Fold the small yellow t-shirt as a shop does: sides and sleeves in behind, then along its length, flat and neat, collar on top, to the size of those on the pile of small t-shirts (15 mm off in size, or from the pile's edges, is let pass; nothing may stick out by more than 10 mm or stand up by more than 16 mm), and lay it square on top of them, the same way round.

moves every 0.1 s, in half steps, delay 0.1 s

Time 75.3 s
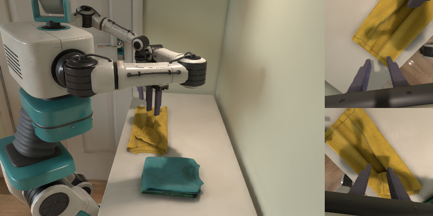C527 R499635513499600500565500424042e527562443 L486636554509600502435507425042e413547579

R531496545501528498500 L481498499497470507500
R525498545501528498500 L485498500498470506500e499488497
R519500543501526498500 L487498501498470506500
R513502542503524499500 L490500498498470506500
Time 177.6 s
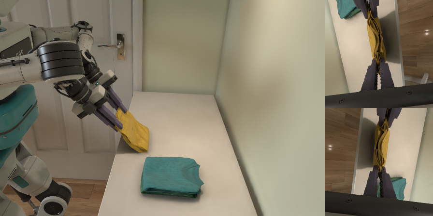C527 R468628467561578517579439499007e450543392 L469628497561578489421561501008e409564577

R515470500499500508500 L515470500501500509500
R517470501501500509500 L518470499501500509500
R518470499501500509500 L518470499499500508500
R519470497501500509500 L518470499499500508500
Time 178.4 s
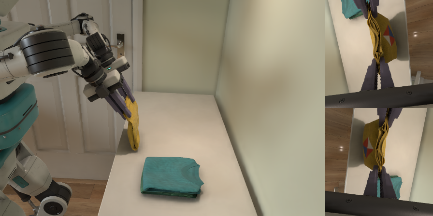C527 R476615466550585517586449499007e447535384 L477615497550586489414550501008e413555574

R520474498501500509500 L520472498499500508500
R520474498501500509500 L520474498499500508500
R520472498499500508500 L522474498501500509500
R520472493499500508500 L521472496501500509500
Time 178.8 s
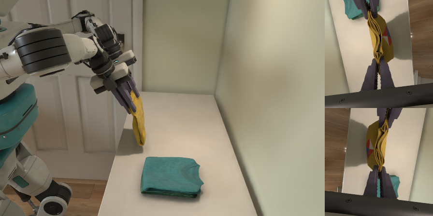C527 R481609466545588517589455499007e446534381 L481609496544589489411545501008e416552571

R518474492501502509500 L518474494501500509500
R517476490501500509500 L516474492501500507500e517478479
R516476487501500509500 L516476487500498506500
R515476485501500509500 L516478483499498508500
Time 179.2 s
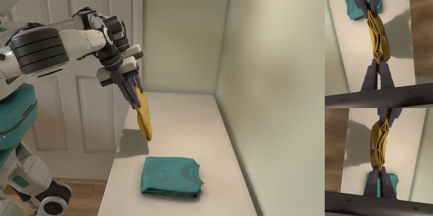C527 R485604464539591517592461499007e446533379 L485603494539592489408539501008e420548567

R514480482500500506500 L514480482501500509500
R511484483500500506500 L511482485501500507500
R508486486 L508486486500500504500
R506490492498500504500 L506490490
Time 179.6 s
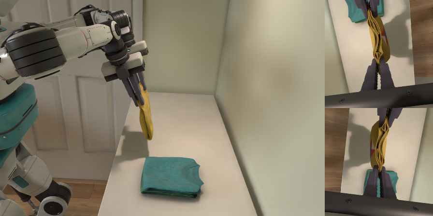C527 R488599460534592517594466499007e445533376 L488599491533594490406534501007e425545561

R504494495 L504494495499500502500
hold
R501500498
L500500500
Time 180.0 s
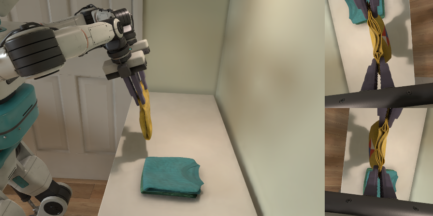C527 R488598459533593517594467499007e445533376 L489598490532594489405533501007e426544559

hold
hold
hold
hold
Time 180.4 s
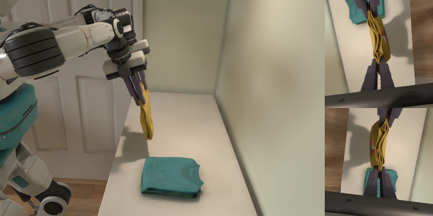C527 R488598459533593517594467499007e445533376 L489598490532594489405533501007e426544559

hold
hold
hold
hold
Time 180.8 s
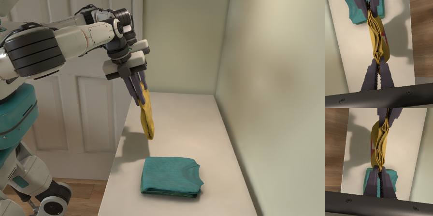C527 R488598459533593517594467499007e445533376 L489598490532594489405533501007e426544559

hold
hold
R499500497501500503500 L499500497
R500500494 L500500494
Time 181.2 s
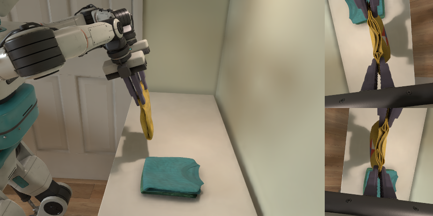C527 R488598459533593517594467499007e445533376 L489598490532594489405533501007e426544559

R501500487 L501500487501500503500
R499500482 L499500480
R500500474499500502500 L497500475499500502500
R500498470498500504500 L499500471499500502500
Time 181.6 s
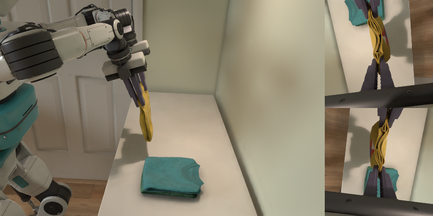C527 R488598456532593517595468499007e445533373 L488598486531594490405532501007e428544557

R499500467500500504500 L501500466500500504500
R498500462500500504500 L500500463500500504500
R500500459500500504500 L498500458
R500500459500500504500 L498500458498500504500e518492466
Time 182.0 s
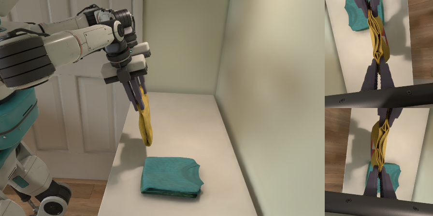C527 R488598448529594517596471499007e443534367 L488598479529595489404529501007e431543552

R498500458498502504500 L498500458500500504500e517488464
R499500456498502504500 L501498457500500504500
R499500456500500504500 L501498457
R501500457500500506500 L500500459498500504500
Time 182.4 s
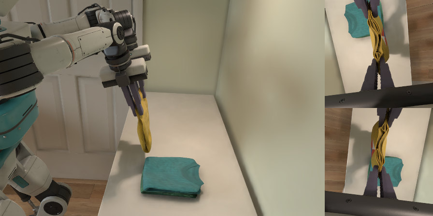C527 R488598439527595517596473498007e441536359 L488598469526596490404526501007e435542544

R500500459e484502470 L498502458500500504500
R500500459498500504500e483500469 L498500458500500504500
R499500456500500504500e483504469 L499498456500502504500
R499500456500500504500e483506469 L501498457
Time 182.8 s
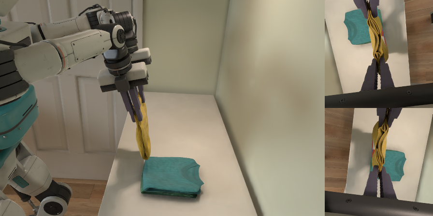C527 R488598430524596517597476499007e437537352 L488598460523597490403523501007e439541535

R498502458500500504500 L500500459498500504500
R498500458498500504500 L500500459
R500500459498500504500 L500500459498500504500
R501500461500500504500 L499500461500500504500
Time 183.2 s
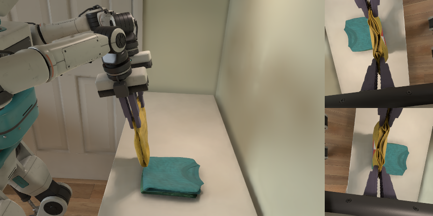C527 R487598420521596517598479499007e434538346 L488598451521597489402521501007e441541526

R499500465500500504500 L497500464
R498500469498500504500 L498500469499500502500
R499500476 L499500476499500502500
R500500478499500502500 L501500481
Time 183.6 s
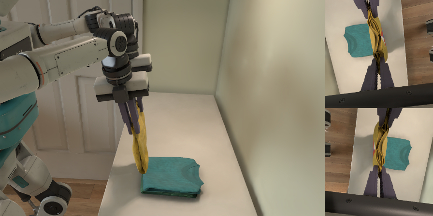C527 R487598413519597517598481499007e431540341 L487598443518598489402518501007e442541518

R500500485 L500500485499500502500
R499500491 L499500491
hold
hold
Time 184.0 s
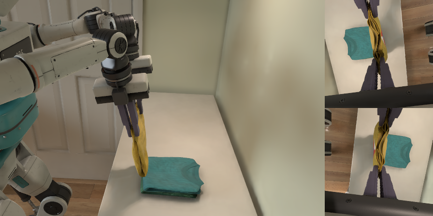C527 R487598410518597517598482499007e429541340 L487598441517598489402517501007e443542515

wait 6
R497500501 L497500501 B501500499
R496500500 L496500500 B503500499
R494500500 L494500500e497490501 B504500498
R491500501 L491500501e497488503 B505500498
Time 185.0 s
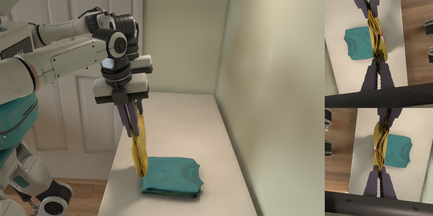C527 R487598410518597517598482499007e429541339 L488598441517598489402518501007e443542515

R488498502 L486500503e500496506 B506500497
R488498504501498503500 L485500505502498501500 B507500497
R485502505 L485500505 B508500496
R482502506 L482500506 B509500496
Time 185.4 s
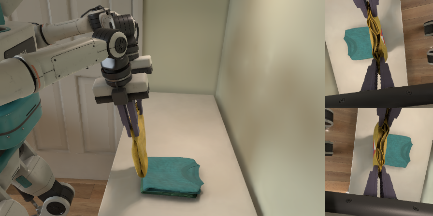C527 R487598410517597517598483498007e430540338 L487598440517598490402518501007e446540516

R482500506500498500500 L478498506499498502500 B510500495
R480498507 L478498506 B511500494
R478500506500498500500 L476500505 B512500494
R477500508 L475500507500498500500 B513500494
